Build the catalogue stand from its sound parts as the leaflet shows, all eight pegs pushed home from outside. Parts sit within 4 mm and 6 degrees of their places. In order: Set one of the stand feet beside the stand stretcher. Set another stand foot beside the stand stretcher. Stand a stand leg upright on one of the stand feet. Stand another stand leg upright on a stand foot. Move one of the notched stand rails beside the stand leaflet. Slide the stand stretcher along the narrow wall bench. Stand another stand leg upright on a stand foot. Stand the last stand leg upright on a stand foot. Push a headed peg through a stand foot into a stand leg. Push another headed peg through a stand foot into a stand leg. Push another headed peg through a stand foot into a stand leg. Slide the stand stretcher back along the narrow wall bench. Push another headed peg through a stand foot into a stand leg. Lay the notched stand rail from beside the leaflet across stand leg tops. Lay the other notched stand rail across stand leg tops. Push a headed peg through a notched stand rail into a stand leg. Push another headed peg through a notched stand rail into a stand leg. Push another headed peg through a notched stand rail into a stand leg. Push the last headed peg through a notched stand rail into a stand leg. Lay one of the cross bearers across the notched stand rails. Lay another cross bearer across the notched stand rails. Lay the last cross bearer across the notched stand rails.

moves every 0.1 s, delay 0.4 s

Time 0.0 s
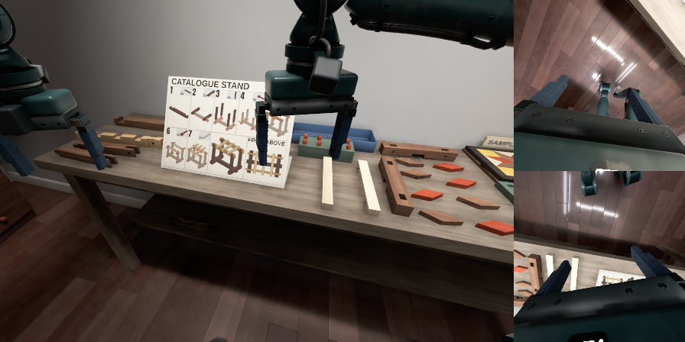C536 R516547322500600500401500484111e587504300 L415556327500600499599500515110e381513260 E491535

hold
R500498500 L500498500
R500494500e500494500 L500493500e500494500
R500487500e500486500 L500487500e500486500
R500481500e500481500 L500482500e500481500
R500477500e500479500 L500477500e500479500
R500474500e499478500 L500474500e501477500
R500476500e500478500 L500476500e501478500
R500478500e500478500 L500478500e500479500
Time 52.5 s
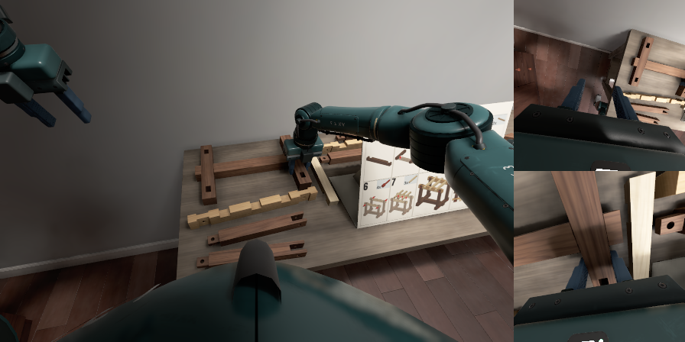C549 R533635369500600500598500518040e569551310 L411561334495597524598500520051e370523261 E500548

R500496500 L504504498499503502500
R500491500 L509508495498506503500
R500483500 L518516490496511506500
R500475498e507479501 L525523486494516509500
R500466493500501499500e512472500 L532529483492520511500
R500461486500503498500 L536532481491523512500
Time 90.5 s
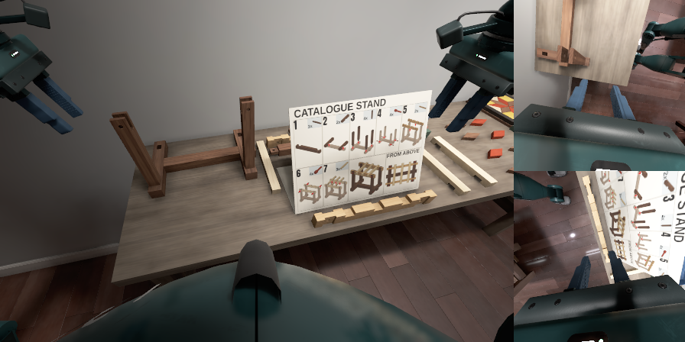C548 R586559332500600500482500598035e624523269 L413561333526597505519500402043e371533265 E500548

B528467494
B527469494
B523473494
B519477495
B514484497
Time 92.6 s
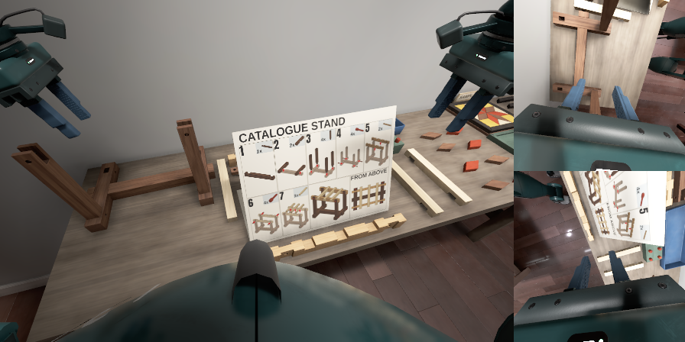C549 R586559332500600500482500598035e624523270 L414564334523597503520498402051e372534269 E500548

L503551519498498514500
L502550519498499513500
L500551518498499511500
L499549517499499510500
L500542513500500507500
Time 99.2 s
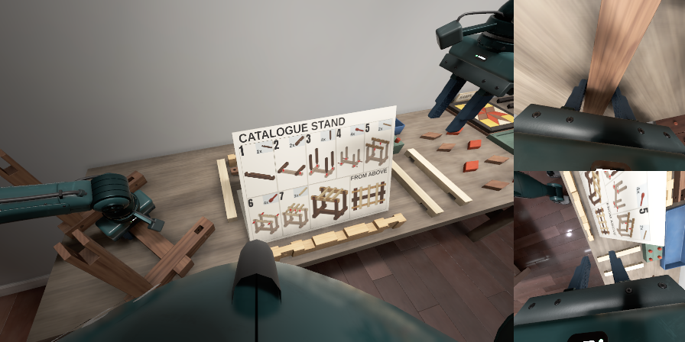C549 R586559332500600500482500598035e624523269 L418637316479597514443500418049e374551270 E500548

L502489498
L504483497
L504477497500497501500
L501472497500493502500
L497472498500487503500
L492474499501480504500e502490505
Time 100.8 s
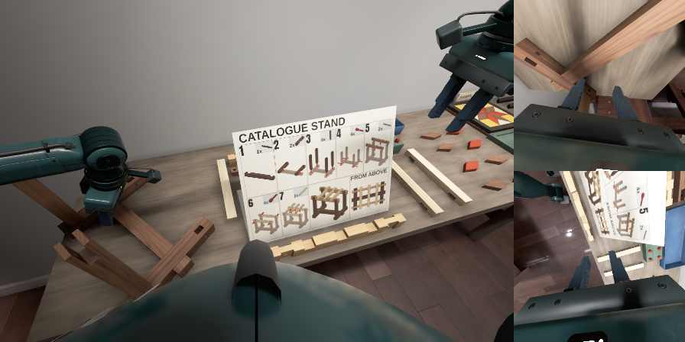C549 R586559332500600500482500598035e624523269 L410616317462592493514498401051e375545274 E500548

L485509513497482507500
L490508508498488505500
L494505505499494503500
L497502502500498501500
hold
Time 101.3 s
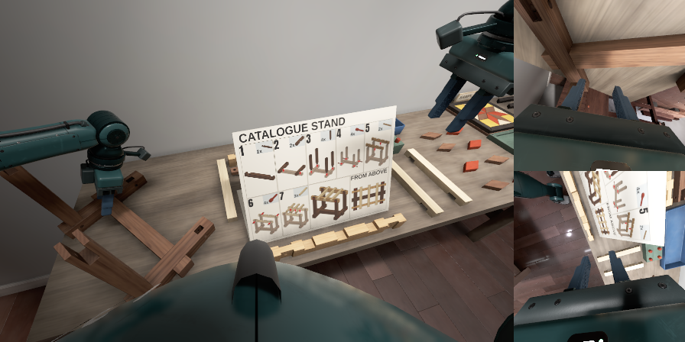C549 R586559332500600500482500598035e624523269 L400619324463587468562498422051e381547282 E500548

hold
hold
B500499497
B502496487
B505490472
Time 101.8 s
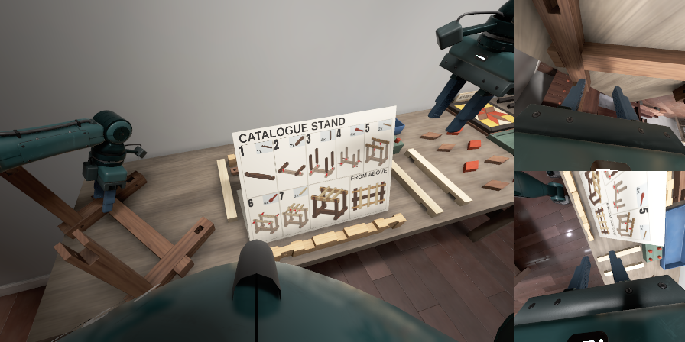C549 R586559332500600500482500598035e624523269 L397621326463585462571499430051e384549285 E500548

B508485458
B511480446
B512477438
B512475432
B513474429
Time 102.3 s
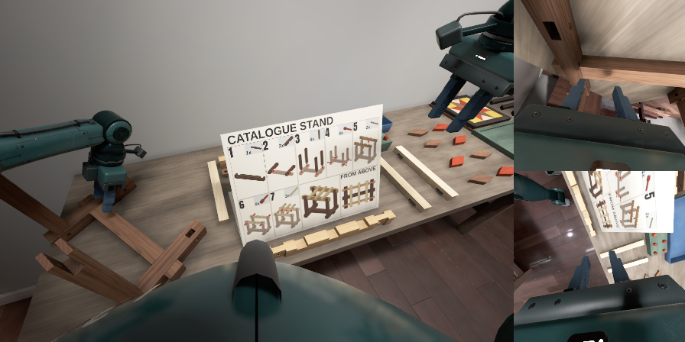C549 R586559332500600500482500598035e622523271 L397621327463585462571499430051e382549283 E500548

B513474427
B512475431
L500500500 B511477438
B510480446
B508485457
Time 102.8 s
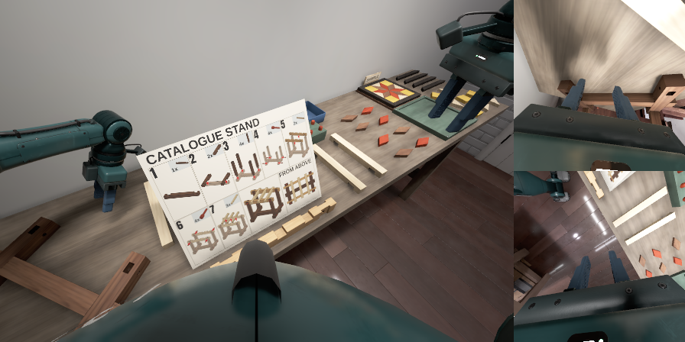C549 R586559332500600500482500598035e621523272 L397621327463585462571499430051e380549281 E500548

B505490471
B503495485
hold
hold
hold
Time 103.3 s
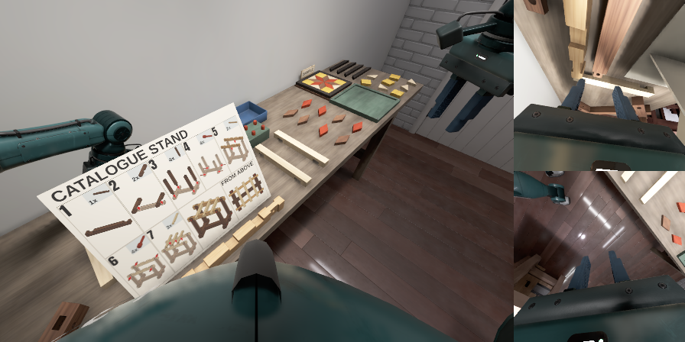C549 R586559332499600500482500598035e622523270 L397621326462584462571500430051e382549283 E500548

hold
hold
hold
hold
L500497499500500500489
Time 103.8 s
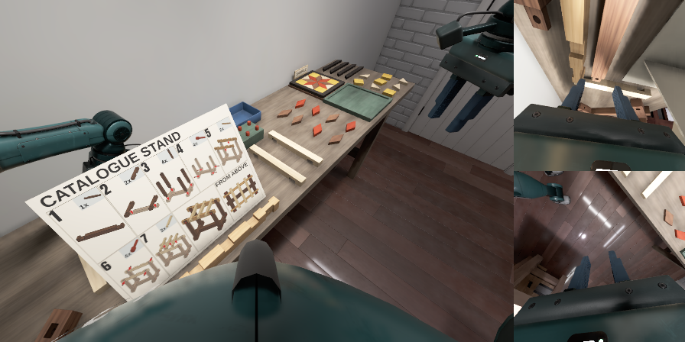C549 R586559332500600500482500598035e624523269 L397621327463585462571500430051e384549285 E500548

L500494498
L499494499
L499496499
L498501499
L497506499
L497511500
L499514501
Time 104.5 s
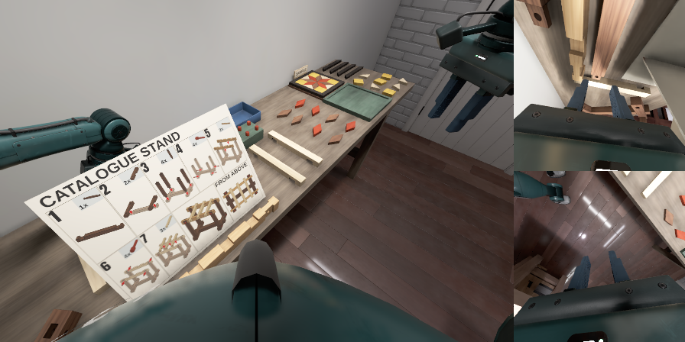C549 R586559332500600500482500598035e624523270 L397619326463585462571500429040e383548284 E500548

L500511501
L500506501
L500503500
hold
hold
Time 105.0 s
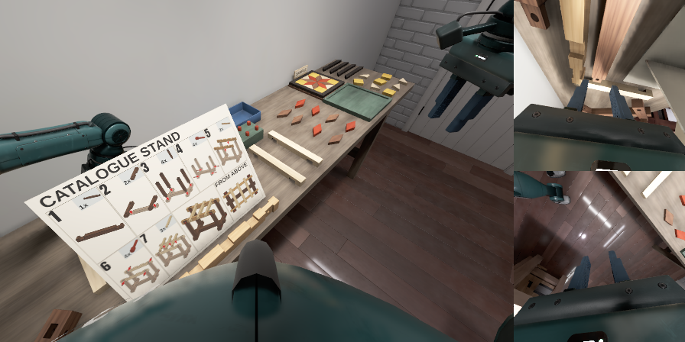C549 R586559332500600500482500598035e624523269 L396623326463585462571499430040e383550285 E500548

hold
Le501497502
Le501490503
Le502485505
Le503484506
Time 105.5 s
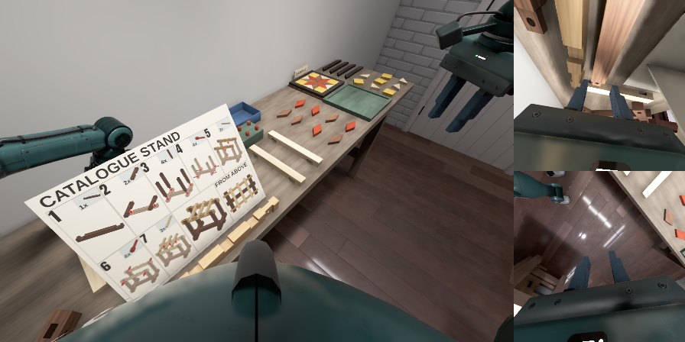C549 R586559332500600500482500598035e624523269 L396625326463585462571500430040e384551285 E500548

Le504484506
Le505486507
hold
hold
hold
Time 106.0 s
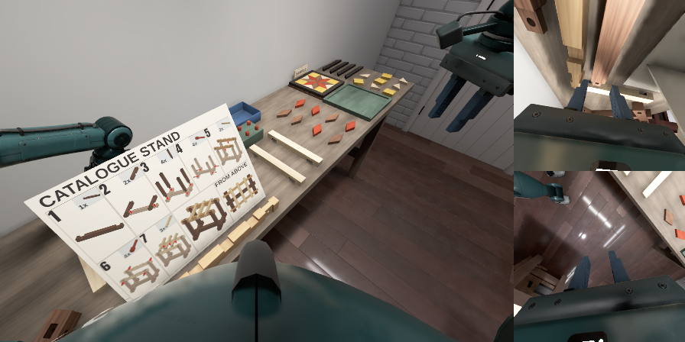C549 R586559332500600500482500598035e624523269 L396625326463585462571500430040e385545287 E500548

L500500500
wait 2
L500504500
L500509500500499500500
L500514500
L500519500
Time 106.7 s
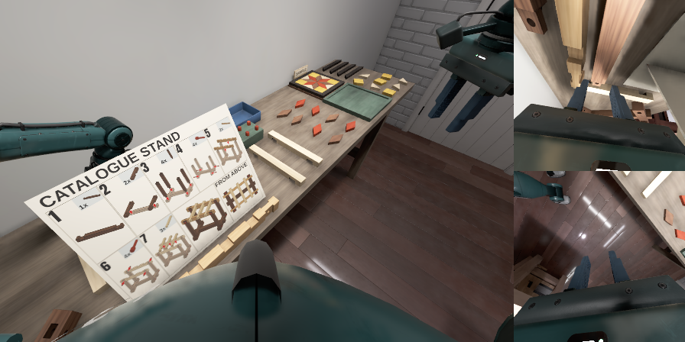C549 R586559332500600500482500598035e624523269 L396625326463585462571500430040e386542288 E500548

L500520501
L500518500
L501513500
L500509500e504503504
L500505500e502500502
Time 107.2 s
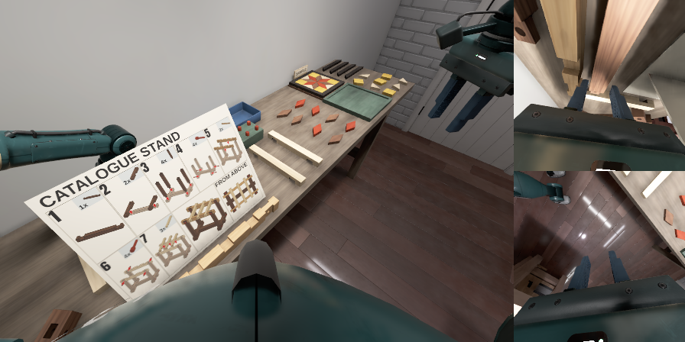C549 R586559332500600500482500598035e624523269 L396631326463585462572500430040e387545290 E500548

Le501498501
hold
hold
hold
hold
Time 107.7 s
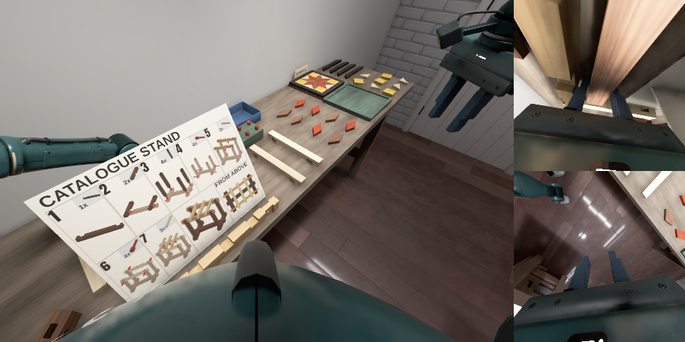C549 R586559332500600500482500598035e624523269 L396637326463585462572500430040e389548291 E500548

L500500500500500500460
hold
hold
hold
hold
L500497500
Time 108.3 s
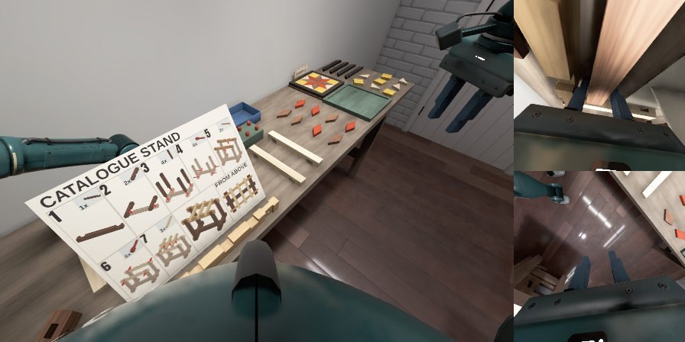C549 R586559332500600500482500598035e624523269 L396638326463585462572500430035e389548291 E500548

L500493500
L500485500
L500477500
L500469499
L501464498
L501468498
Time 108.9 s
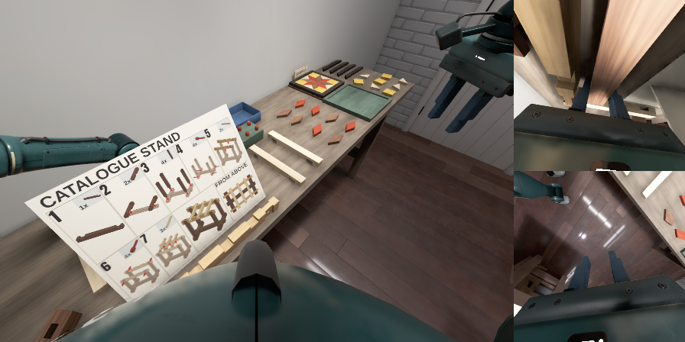C549 R586559332500600500482500598035e624523269 L396636326463584461572500430032e389547291 E500548

L500477500
L500488502
L500496502
hold
L500500501
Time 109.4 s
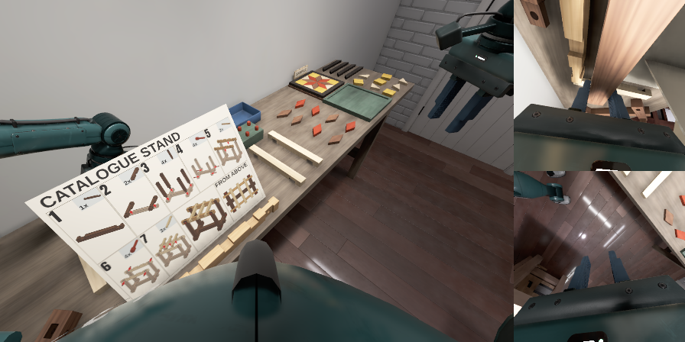C549 R586559332500600500482500598035e624523269 L396621325463585462572500430032e384540287 E500548

hold
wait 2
B501500504
B502501514
B504502526
B506503536
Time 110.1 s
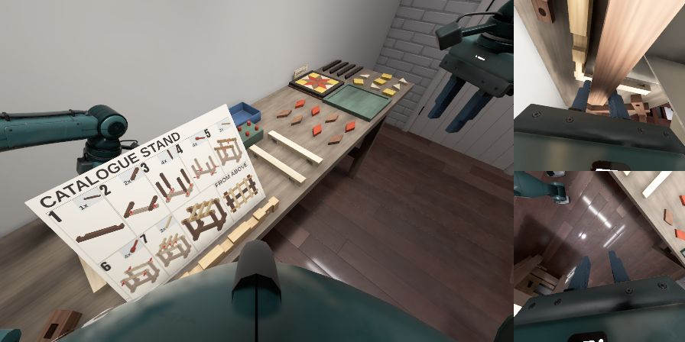C549 R586559332500600500482500598035e624523269 L396618326463584461572500430032e384539287 E500548

L499500500 B507504546
B509505555
B510505562
B511505568
B511506574
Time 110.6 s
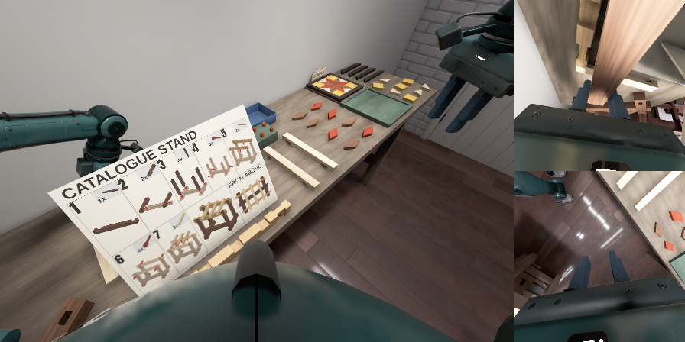C549 R586559332500600500482500598035e625523267 L396618326463584461572500430032e386539289 E500548

B512507578
B512507577
B512506576
B512506575
B511506572
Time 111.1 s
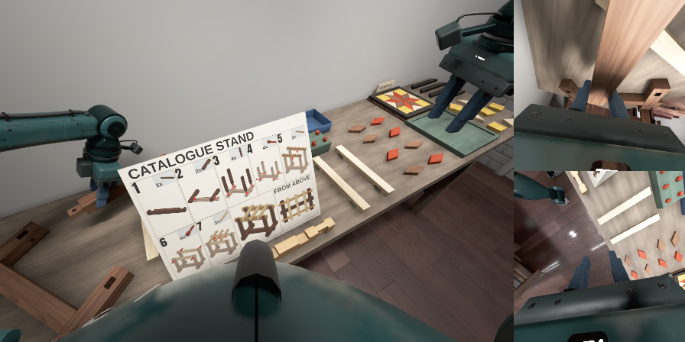C549 R586559332500600500482500598035e623523269 L396617326463584461572500430032e384539287 E500548

B510506566
B509505559
B508504551
B507503541
B505502531
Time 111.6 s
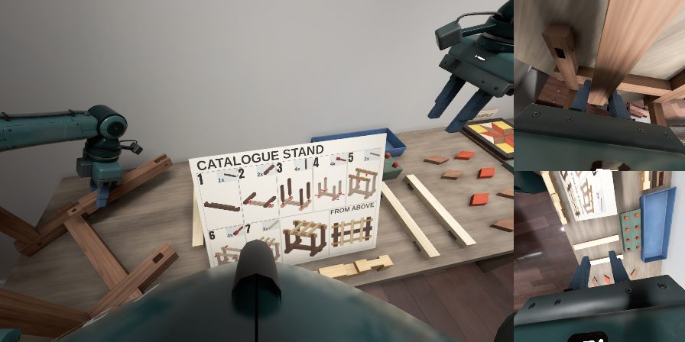C549 R586559332500600500482500598035e625523266 L396618326463585461572500430032e386539289 E500548

B503501519
B501501508
hold
hold
hold
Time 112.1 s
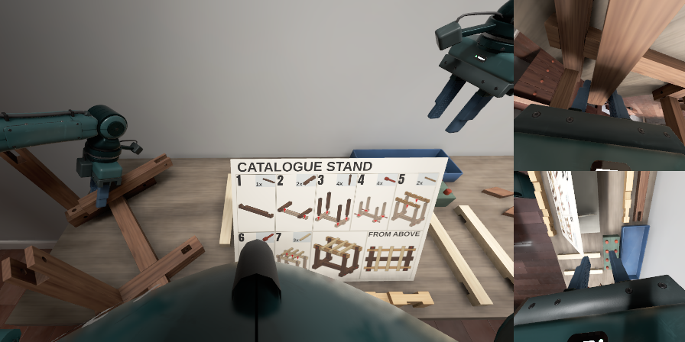C549 R586559332500600500482500598035e624523268 L396618326463585461572499430032e385539287 E500548

hold
L503497501503498501500
L507494502508496503500
L511489503514492505500
L513485505519489506500
L513484508524486506500
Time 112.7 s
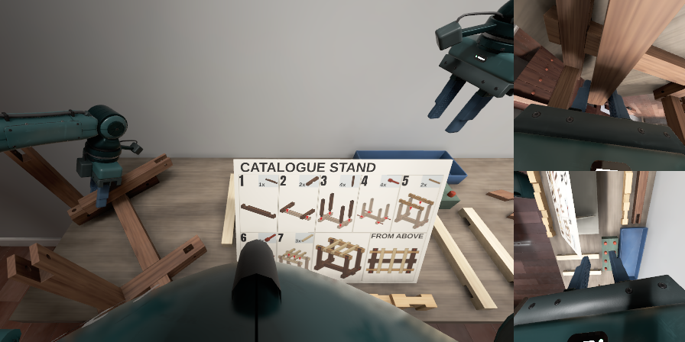C549 R586559332500600500482500598035e624523269 L396618326463584461572500430032e384539287 E500548

L512484510526484506500
L510485511527483505500
L507486514529482504500e494495491
L505488515529482502500e495494492
L504489517528483500500e495498493
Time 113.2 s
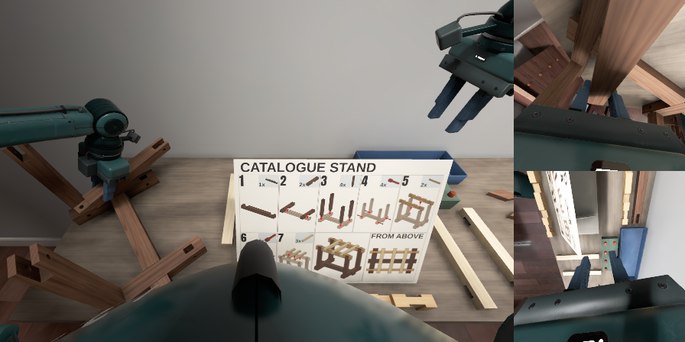C549 R586559332500600500482500598035e624523269 L401612329459589480581525447032e381536283 E500548

L504490520528484498500
L504492524529483497500
L505496527528483496500
L505499530528483495500
L504506532527484495500
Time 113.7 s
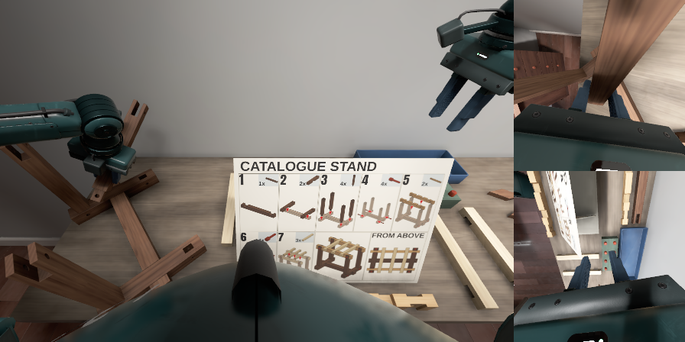C549 R586559332500600500482500598035e624522269 L405604336455588514589546496032e378533279 E500548

L503513532526485496500e512512517
L501518527522487496500
L500519519516490497500
L499517511509494498500
L499513505504498499500
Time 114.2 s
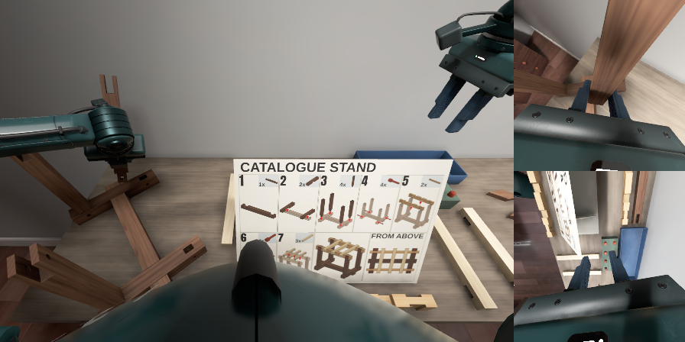C549 R586559332500600500482500598035e624523269 L407604352452577543585528545032e380538281 E500548

L499508501
L500504500
L501502500
L500501500500500501500
hold
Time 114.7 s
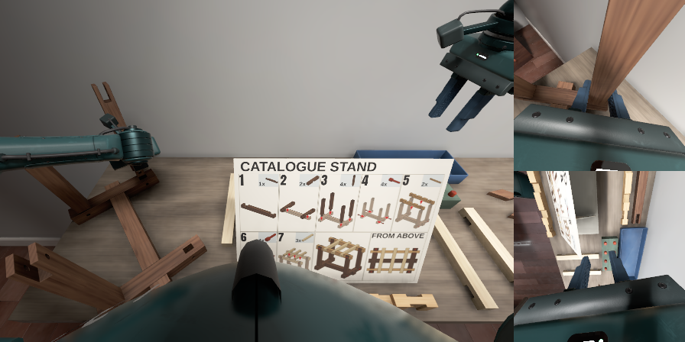C549 R586559332500600500482500598035e624522269 L408612361448567553577511563032e385544287 E500548

hold
hold
L500501499500499500500
L500503499
L500505500501499500500
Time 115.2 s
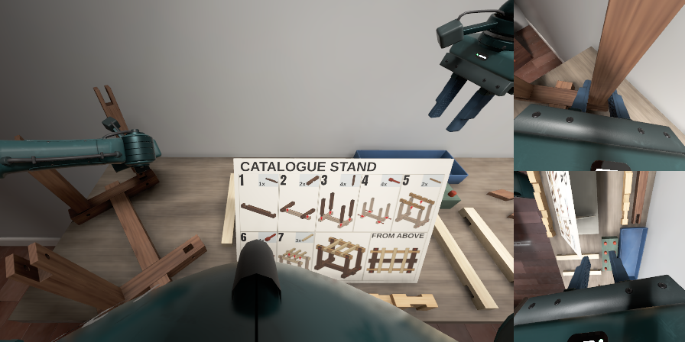C549 R586559332500600500482500598035e624522269 L407614361447566553577511563032e385545287 E500548

L500505501
L500503502
L500500502
L500501503
L500501503
L501500500505500501500
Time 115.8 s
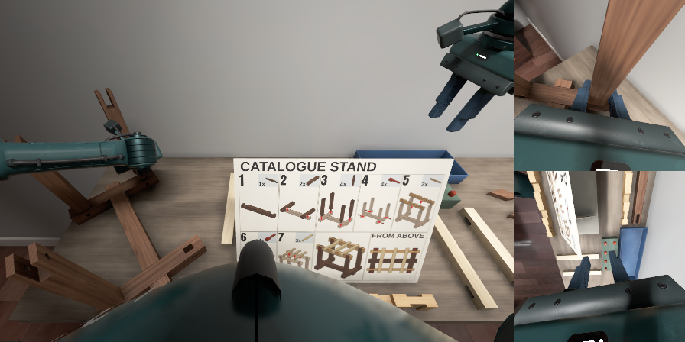C549 R586559332500600500482500598035e624522269 L407616361446566553576511564032e386546288 E500548

L502501496511501501500
L502502494513501501500
L501503494512500501500e498504497
L500506496507500501500e501503500
L500509498
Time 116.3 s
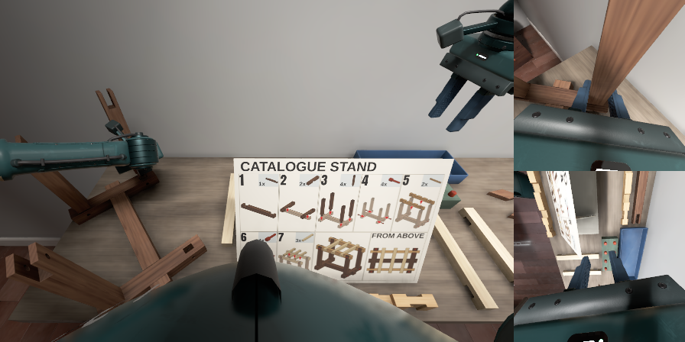C549 R586559332500600500482500598035e624522269 L407616362446564554576510565032e386547288 E500548

L500511498
L500510498
L500509498
L500506499
hold
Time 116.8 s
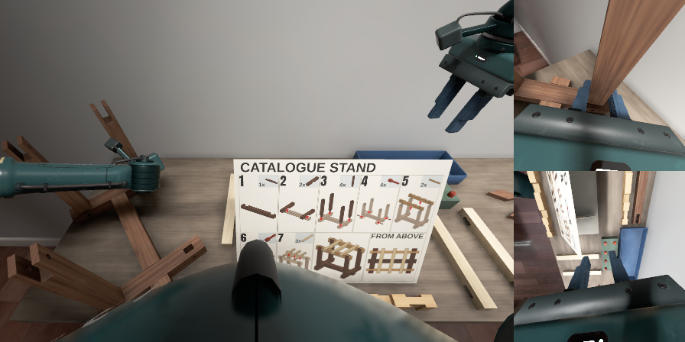C549 R586559332500600500482500598035e624523269 L408619359445554564576501565032e385550287 E500548

hold
L499501500500499500511
hold
L500501500500500500500
hold
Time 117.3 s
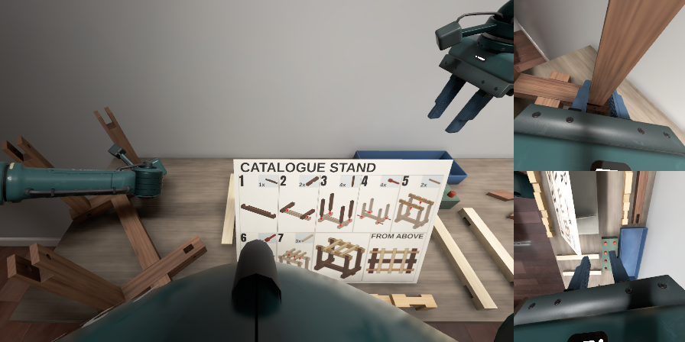C549 R586559332500600500482500598035e624523269 L408623359445554564576500565032e386552287 E500548

L501500499
L502498497
L504496495
L508491491
L511487485499500500500
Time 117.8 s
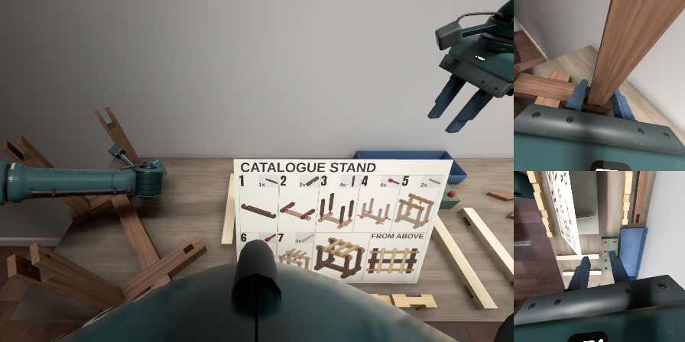C549 R586559332500600500482500598035e624523269 L408624359445554564576500565043e386553287 E500548

L515480480497501499500
L516473476494503498500e491484493
L513466474490506497500e484475486
L507461474485509496500
L501457478482512494500
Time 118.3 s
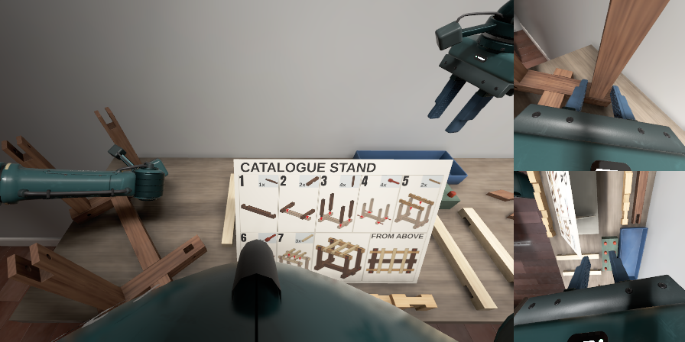C549 R586559332500600500482500598035e624523269 L410621355445554564576500565043e385552287 E500548

L497454482481514493500
L494451488482516492500
L493451492483518492500
L493450494483519491500
L495451495483519491500
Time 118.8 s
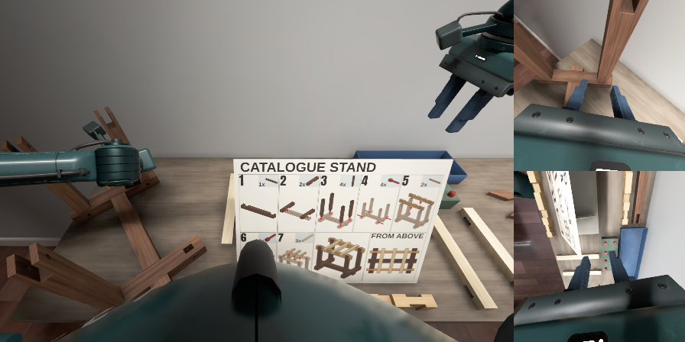C549 R586559332500600500482500598035e624523269 L417603342455568558583507555043e376539276 E500548

L496454494485517493500e499487494
L496461493487515494500e501488499
L497472494490512495500e501491500
L497483495493508497500
L498492498496504499500
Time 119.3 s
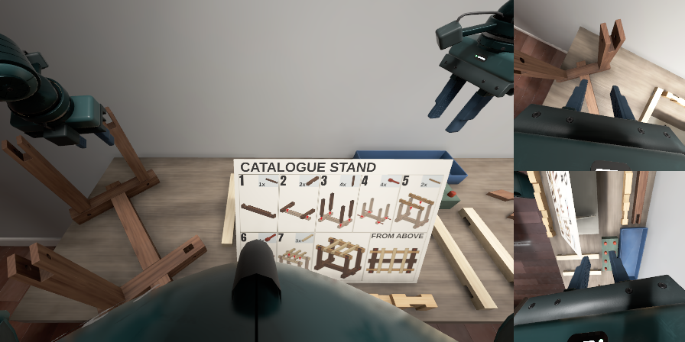C549 R586559332500600500482500598035e624523270 L413574337487591540598505520043e369531261 E500548

hold
hold
hold
B499499502
B496496508
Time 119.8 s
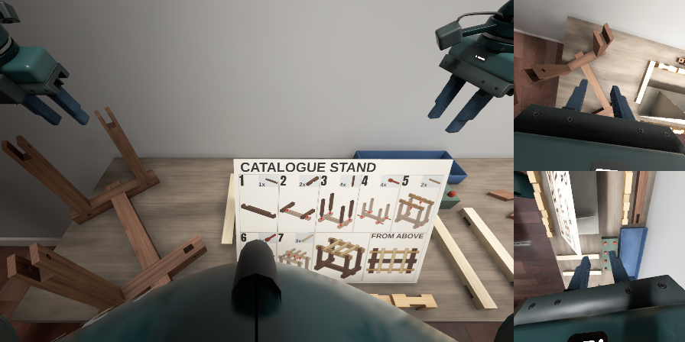C549 R586559332500600500482500598035e624523269 L412560334501597525600499500043e369527260 E500548

B492491516
B488485525
B485480533
B482476541
B479473548
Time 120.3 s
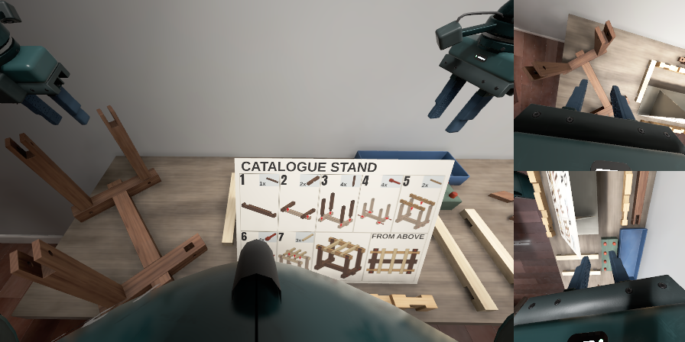C549 R586559332500600500482500598035e624523269 L412561334501597525600499500043e369527262 E500548

B476470554
B474466559
B473464561
B472462565
B472462566
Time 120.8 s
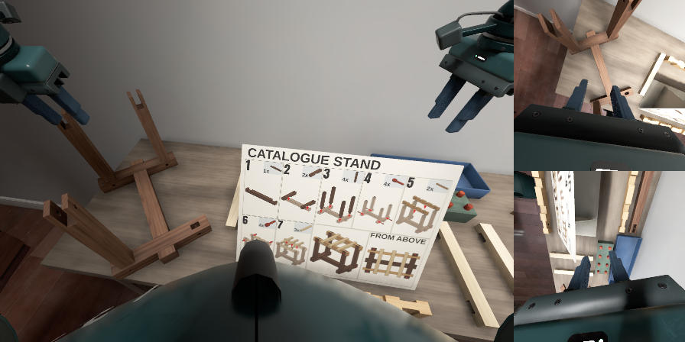C549 R586559332500600500482500598035e623523268 L412561334501597525600499500043e369527265 E500548

B471462567
B471462566
B472462565
B474464561
B475467558
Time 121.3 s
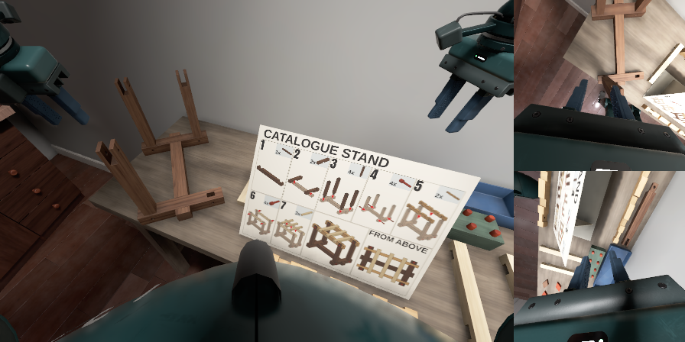C549 R586559332500600500482500598035e624523270 L412561334501597525600499500043e369527261 E500548

B477470552
B479474546
L500500500 B483478539
B486482532
B490487523
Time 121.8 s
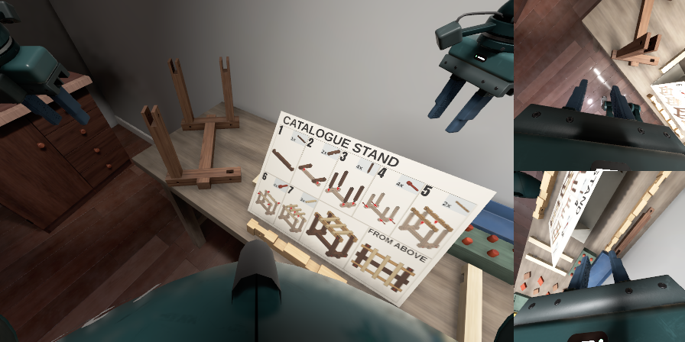C549 R586559332500600500482500598035e623523268 L412561334501597525600499500043e369527265 E500548

B493492514
B497496506
hold
hold
hold
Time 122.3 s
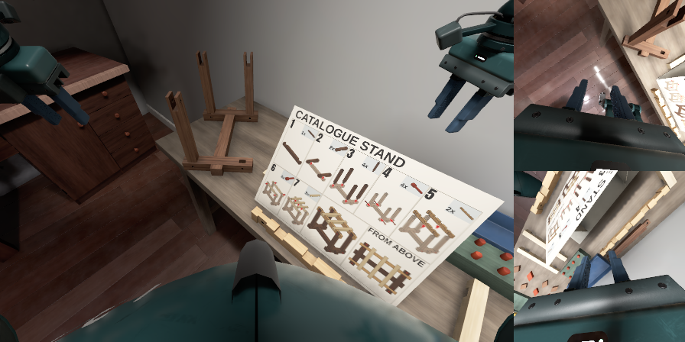C549 R586559332500600500482500598035e623523269 L412560334500597525600500500043e369527262 E500548

hold
hold
hold
R501505502501502503511
R502512504501504508500
R503524509502507515500
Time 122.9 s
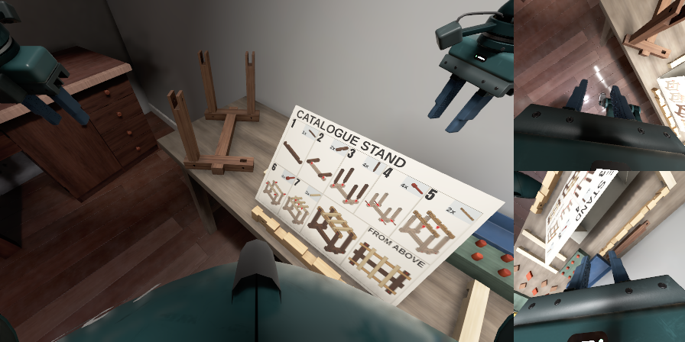C549 R586559332500600500482500598035e624523270 L412561334500597525600499500043e369527261 E500548

R502533514503510520500
R500541519504513524500
R496546523504516526500
R496548526505517525500
R497548529506519523500
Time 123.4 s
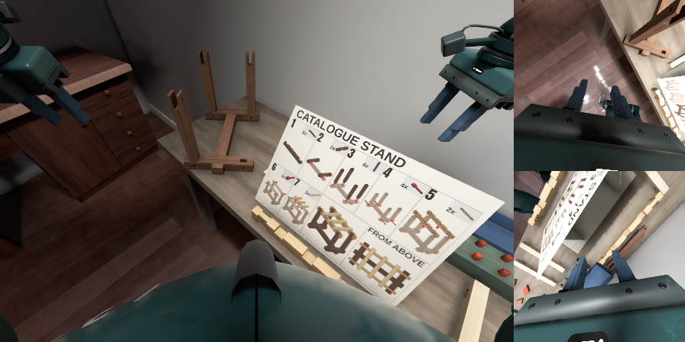C549 R586567335484599503490495599046e626526267 L412561334501597525600499500043e369527261 E500548

R499546532506520519500
R501545536506522515500e496515510
R502541541505523510500
R505538544504523505500
R509534544503521501500
